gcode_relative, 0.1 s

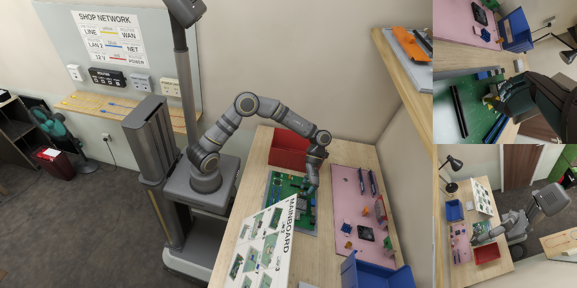R 461 45 81, -35 -15 -93, 38 -93 0, 15, tips 19 26 103, 21 52 104, 4 56 105. Base. Camera 313 -545 839, -25 68 -69, 95 32 -3

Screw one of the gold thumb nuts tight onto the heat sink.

G91 G1 X10.3 Y-9.0 Z1.0 A0.4 B-3.8 C0.0 S28.4
M100 (thumb) -0.9 -0.7 0.1
